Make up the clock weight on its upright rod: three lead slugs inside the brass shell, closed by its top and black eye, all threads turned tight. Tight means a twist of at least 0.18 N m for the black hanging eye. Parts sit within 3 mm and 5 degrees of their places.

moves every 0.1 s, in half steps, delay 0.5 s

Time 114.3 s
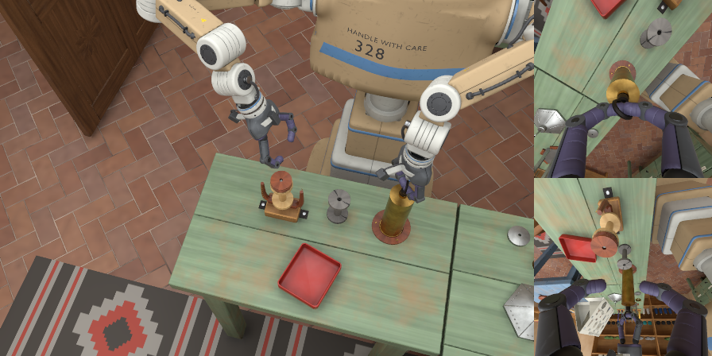C562 R495760406543588480542500591043t500470630i500529631e431692464 L560767384500600500459500591000t500507629i500497630e608666400

L503496502500468500500t500509500i500491498
L502496501500468500500t500521501i500476501
L502498501500466500500t500521501i500475502
L503498502500466500500t500516501i500480502
L503498502500466500500
L502496501500470500500
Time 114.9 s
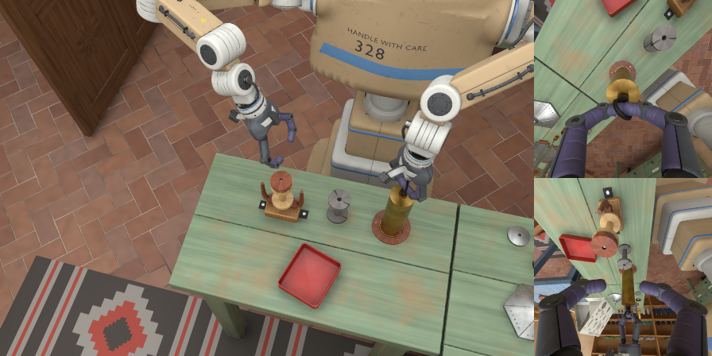C562 R495760406543588480542500591043t500470630i500529631e431692464 L561767384499600500448500585000t500507629i500497629e608667400

L502488501500480500500
L503476502
L503458502t500499500
L504444505
L509440511
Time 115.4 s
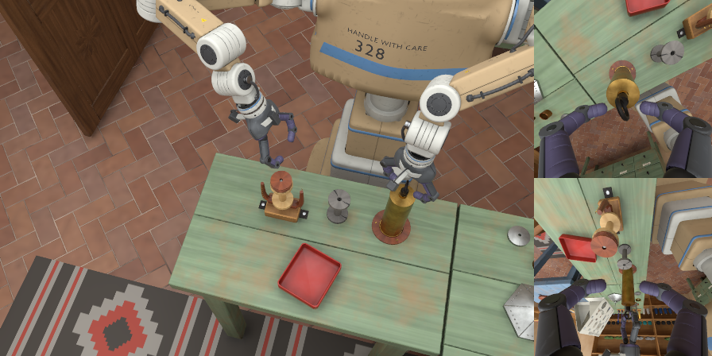C562 R495760406543588480542500591043t500470630i500529631e431692464 L560767384500600500424500566043t500531630i500471630e609668398

L518442520
L529450535
L539458549
L544466557
L544470557e543474522
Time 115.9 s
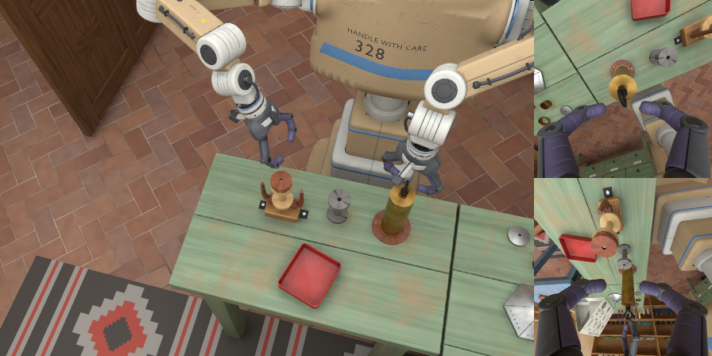C562 R495760406543588480542500591043t500470630i500529631e431692464 L561758384500600500421500561044t500530630i500470630e611664401

L534480543
L521488526
L511494512
L507496505
L503498502500500500500
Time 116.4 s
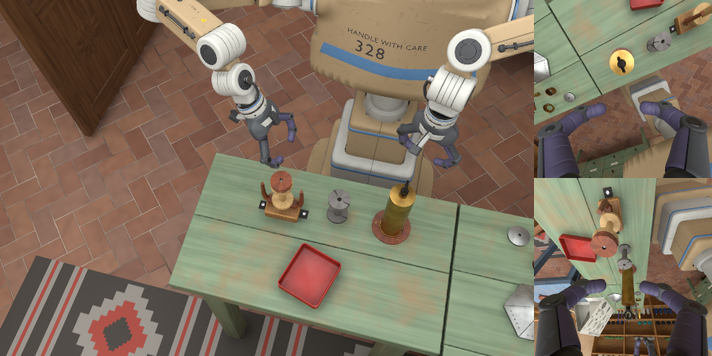C562 R495760406543588480542500591043t500470630i500529631e431692464 L569747395499600500421500561044t500530630i500470630e621656406

hold
hold
hold
hold
hold
hold
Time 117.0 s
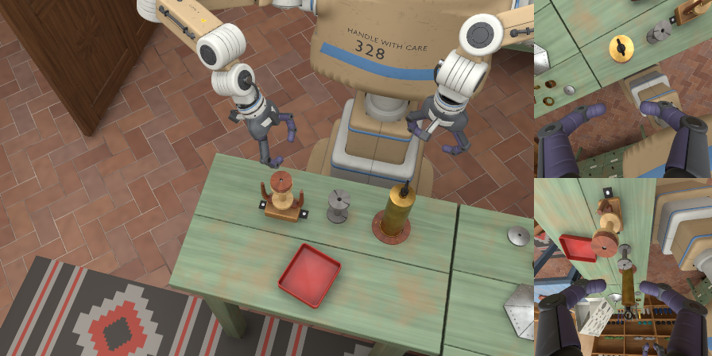C562 R495760406543588480542500591043t500470630i500529631e431692464 L573745400500600500421500561044t500530630i500470630e627653409

hold
hold
hold
hold
hold
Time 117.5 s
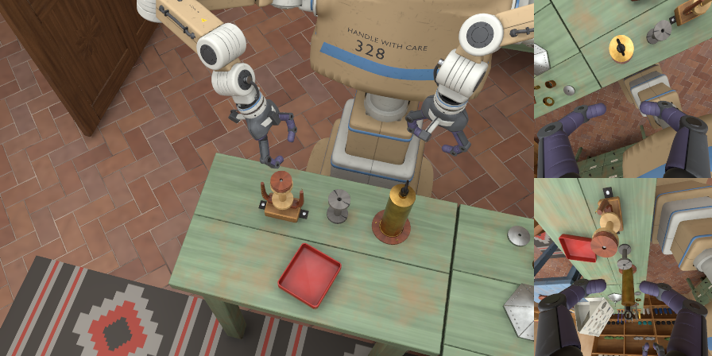C562 R495760406543588480542500591043t500470630i500529631e431692464 L573745400500600500421500561044t500530630i500470630e627653409

hold
hold
hold
hold
hold
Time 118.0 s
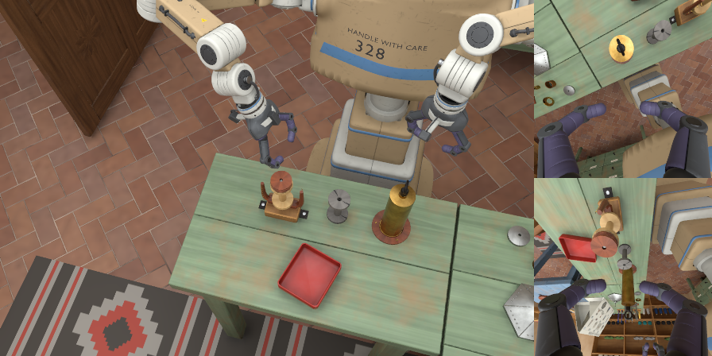C562 R495760406543588480542500591043t500470630i500529631e431692464 L573745400500600500421500561044t500530630i500470630e627653409

done
